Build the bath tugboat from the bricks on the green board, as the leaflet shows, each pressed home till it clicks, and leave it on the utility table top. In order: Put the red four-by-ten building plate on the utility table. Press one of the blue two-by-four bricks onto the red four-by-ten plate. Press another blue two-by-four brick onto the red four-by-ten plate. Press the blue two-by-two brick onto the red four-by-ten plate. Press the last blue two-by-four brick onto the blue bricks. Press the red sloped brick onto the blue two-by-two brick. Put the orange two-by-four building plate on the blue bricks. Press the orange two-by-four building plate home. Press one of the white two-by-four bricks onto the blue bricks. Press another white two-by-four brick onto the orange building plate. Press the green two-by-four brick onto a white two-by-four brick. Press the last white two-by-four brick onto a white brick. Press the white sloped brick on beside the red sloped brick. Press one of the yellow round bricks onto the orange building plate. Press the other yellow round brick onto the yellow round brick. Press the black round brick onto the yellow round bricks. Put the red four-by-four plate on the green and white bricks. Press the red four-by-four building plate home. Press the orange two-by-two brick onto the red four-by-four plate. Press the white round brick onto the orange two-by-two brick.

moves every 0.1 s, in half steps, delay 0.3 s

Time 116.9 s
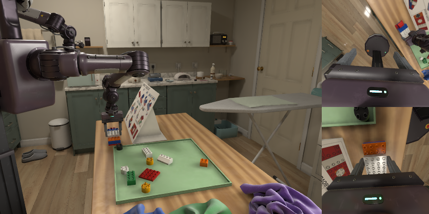C516 R434620521500600500403500474063e476521468 L378539548500600500587500450110e301451534

hold
R497492497
R497476499
R500462494500500500470e500478496
R508462468500502500500
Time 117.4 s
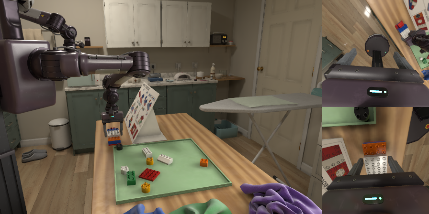C516 R435620521500600500404500474073e476521468 L378539549500600500587500450110e300451534

R522470439
R530484418500502500500
R535494407500502500500
R535500403
R534504405499502498500
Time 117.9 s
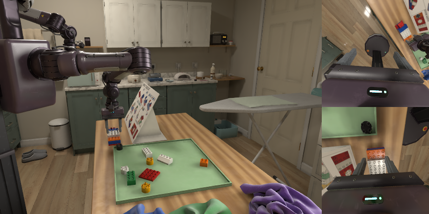C516 R439612509500600500403500475043e479517453 L378539549500600500587500450110e300450534

R532504406499504498500
R532504406
R534504405498502501500
R533506404
R534506405500502500500
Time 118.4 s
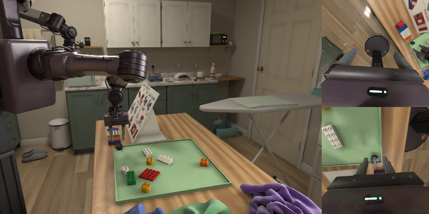C516 R449613483500600501403500477043e473520418 L378539549500600500587500450110e300450534

R534506405500504500500e417490402
R534504405e416480420
R534504405499502498500e417482431
R535504407e416482444
R534506405499502498500e426484458
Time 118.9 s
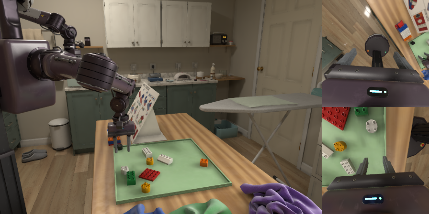C516 R459615457499600500402499479043e451519389 L378539548500600500587500450110e300451534

R532506411e437486470
R528508423500502500500e449492478
R520514444e471494488
R511518465500502500500e490496496
R504512483e497500499
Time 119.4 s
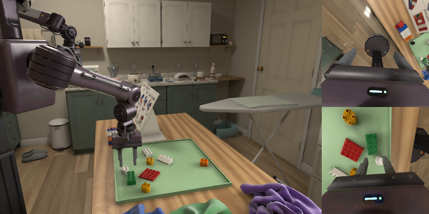C516 R468617432500600500402500481043e431515377 L378539548500600500587500450110e300451534

R500504494
hold
hold
hold
R498514501
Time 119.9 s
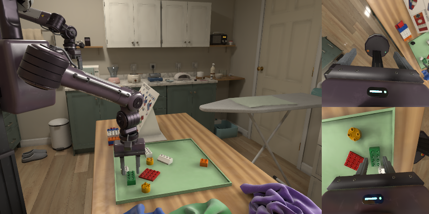C516 R470620428500600500402500482043e429515377 L378539549500600500587500450110e301451534

R498528501
R500526500
R500516500
R497508499
hold
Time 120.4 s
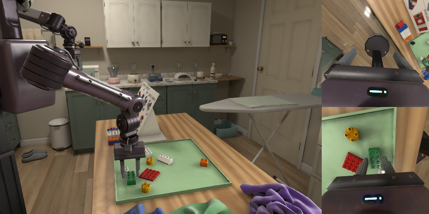C516 R470624428499600500402499482043e432516378 L378539549500600500587500450110e301451534

hold
R498498501499500498479
R498498501
hold
hold
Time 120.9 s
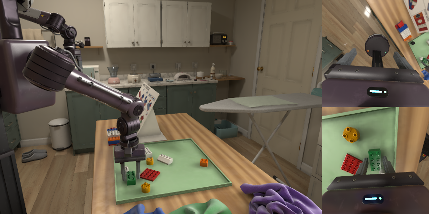C516 R470625428500600500402500482043e432516378 L378539549500600500587500450110e300451534

hold
hold
R497494499
R497468499
R495444504500498500500e482492494
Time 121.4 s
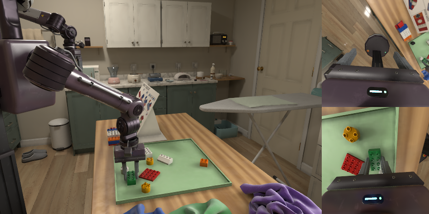C516 R470625428500600500402500482031e432516378 L378539549500600500587500450110e300451534

R486448528500486500500e495496498
R476462556500470500500e526500511
R472478573500464500500e547504519
R471488580500464500500e562508528
R469492580500462500500e567510535
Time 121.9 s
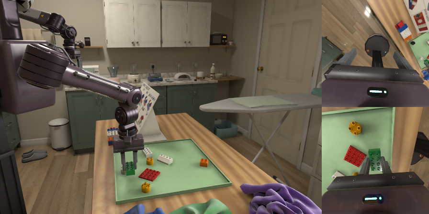C516 R467615434501600500404500471031e432514378 L378539548500600500587500450110e300451534

R466492579501462502500e573514543
R466492579500462500500
R467492581502462499500
R466494579500464500500
R466492579500464500500
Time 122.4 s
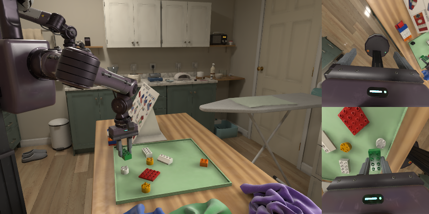C516 R460613456500600500421500439031e451517388 L378539549500600500587500450110e301450534

R469492580500462500500
R469492580500462500500
R467492581500464500500
R466492579500462500500
R466494579502462499500
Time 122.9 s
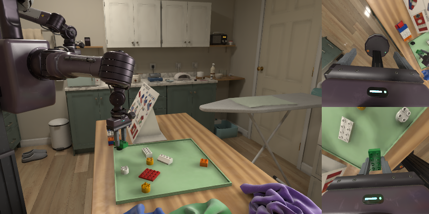C516 R451611479500600500448500415031e470520412 L378539549500600500587500450110e300450534

R466494579503464501500
R467494581501464502500e517490608
R467496581500462500500e510474615
R469496580501462497500e497468612
R466498579502464499500e490464604
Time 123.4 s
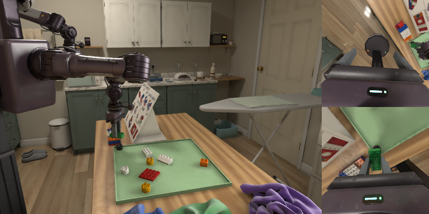C516 R442610501499600500481500402031e479521441 L378539549500600500587500450110e300450534

R468500579500464500500e483472598
R471502575500464500500
R477510558500470500500
R483516537503478501500
R490516517
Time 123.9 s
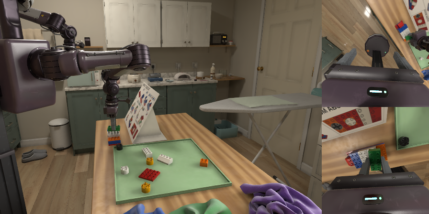C516 R435610523500600499516499401031e476514470 L378539549500600500587500450110e300450534

R497512503502498499500
hold
R499500498500500500500
hold
hold
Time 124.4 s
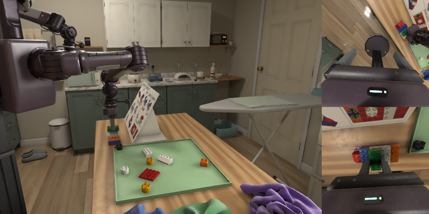C516 R433614529500600500526500403031e474515475 L378539549500600500587500450110e300450534

R497502499
R497508499
R497512499
R497512499
R499518498
R499524498
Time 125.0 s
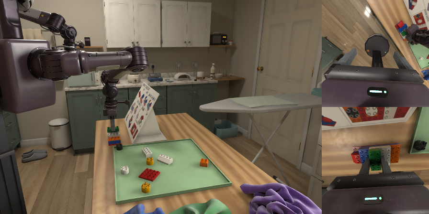C516 R432615529500600500526500403031e474516475 L378539549500600500587500450110e300450534

hold
hold
R498510496498500501510
R498500496
hold
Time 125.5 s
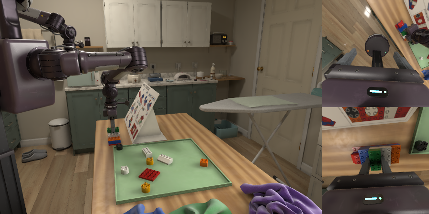C516 R432616529500600501526501403031e474516476 L378539548500600500587500450110e301450534

hold
R497498497
hold
hold
R499496498
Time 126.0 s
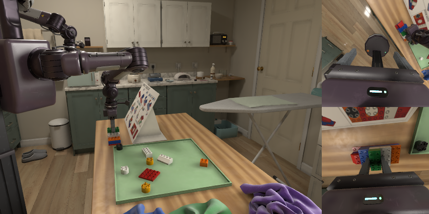C516 R432616529500600500526500403036e474516476 L378539549500600500587500450110e300450534

R499478498
R502460495500500500534
R525466472502498499500
R551482446500496500500e523486425
R568492430500494500500e520494409
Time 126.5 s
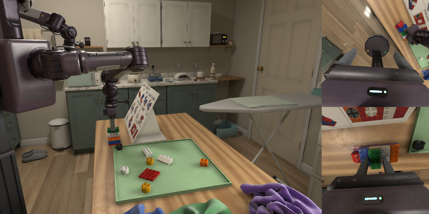C516 R433611528500600500526500403055e474515474 L378539549500600500587500450110e300450534

R573498426500494500500e517498397
R574500423500496500500
R574502423499496498500
R572506424499494498500
R573510426500494500500
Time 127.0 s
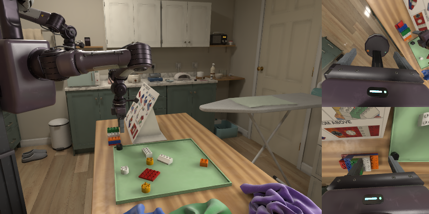C516 R451609510500600501530501405075e479513448 L378539548500600500587500450110e300450534

R573516426500496500500
R571522427499496498500
R566522431499494498500
R559522438
R543524453499498498500
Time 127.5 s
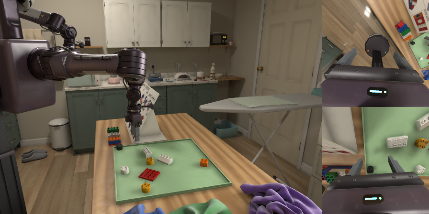C516 R472613490500600501535501406075e474519421 L378539548500600500587500450110e300450534

R527524471499498498500
R512514486
hold
R498498501
hold
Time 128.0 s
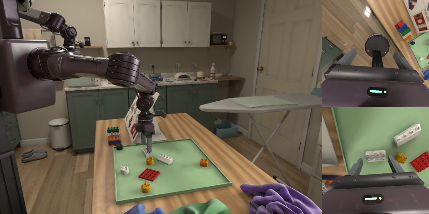C516 R482619479500600500537500407075e470521412 L378539549500600500587500450110e300450534

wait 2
R496514500
R496528502
R498528501
R497518499
R497508497
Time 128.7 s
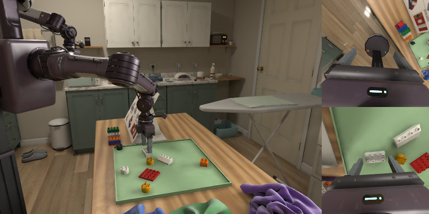C516 R482622479500600500537500407075e471521414 L378539549500600500587500450110e300450534

hold
hold
R498496501500500500480
hold
R498498501
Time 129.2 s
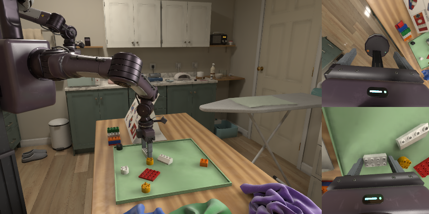C516 R482626479500600500537500407075e472521415 L378539549500600500587500450110e300450534

hold
hold
hold
hold
hold
hold
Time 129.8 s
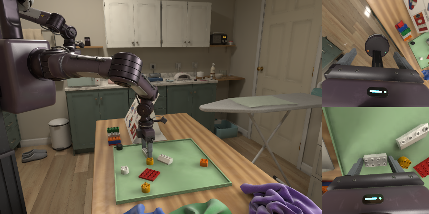C516 R482625479500600500537500407075e472521415 L378539549500600500587500450110e300450534

hold
R497494499
R497468499
R496444502500496500500
R484446509500484500500
R472460521500472500500
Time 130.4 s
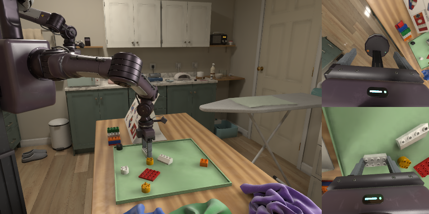C516 R482624479500600500537500407063e471521414 L378539549500600500587500450110e300450534

R462472529498466501500
R460478534498464501500
R458484535500466500500
R456486534500466500500
R458486533500464500500
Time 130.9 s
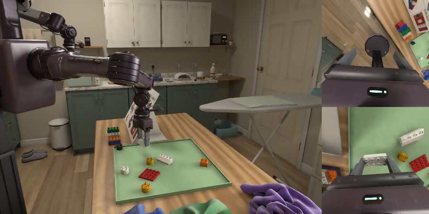C516 R476613484500600500556500417063e472520416 L378539549500600500587500450110e300450534

R458484533500464500500
R456486534500466500500
R457488536500466500500
R457488536501466502500e510486550
R456490534501466502500e509484553
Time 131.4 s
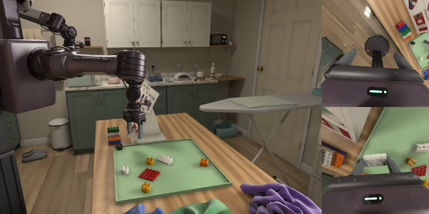C516 R465609494500600500581500441063e476518427 L378539549500600500587500450110e300450534

R458492533502466499500
R456494534502464499500
R455496537500464500500
R457498536500466500500
R457498536500466500500
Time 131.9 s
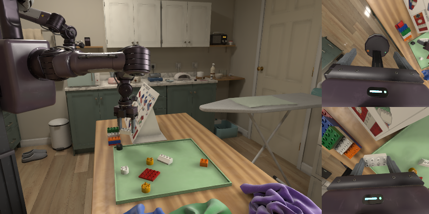C516 R454607504500600500596500471063e479515440 L378539549500600500587500450110e300450534

R457498536500466500500
R456498534500466500500
R458500533500466500500e490490563
R461502532500468500500
R467506525503474501500
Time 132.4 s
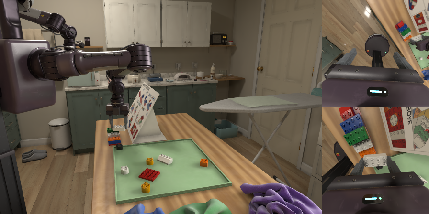C516 R442607514500600500600500504063e478514457 L378539549500600500587500450110e300450534

R481518512503486501500
R494528502500496500500
R499528498
R499520498
R497508499
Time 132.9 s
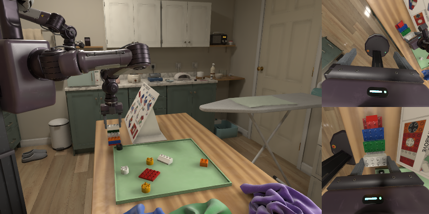C516 R435610520500600500597500526063e476514467 L378539549500600500587500450110e300450534

hold
R497498499
hold
hold
R497500503
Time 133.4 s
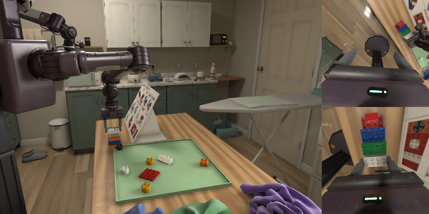C516 R435614520500600500597500526063e476515467 L378539549500600500587500450110e300450534

R496500506
R497502503
R498506501
R499510498
R499512498
R499518498
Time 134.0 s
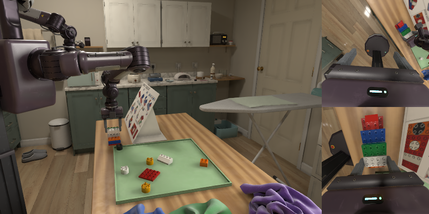C516 R434615521500600500597500526063e476516468 L378539549500600500587500450110e300450534

R499524498
hold
hold
R499510498500500500510
R499500498
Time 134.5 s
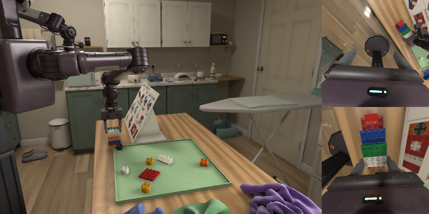C516 R434616521500600500597500526063e476517469 L378539548500600500587500450110e301450534

hold
hold
hold
R497494497
R497476497
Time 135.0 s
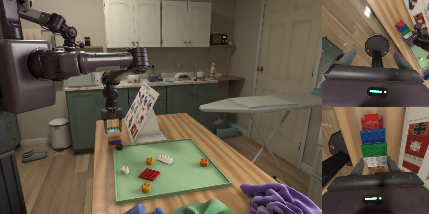C516 R435616521500600500597500526073e476517469 L378539549500600500587500450110e300451534

R502460495500502500500
R527466476500512500500
R553482451500522500500e512490430
R569494438500528500500
R576498433500530500500
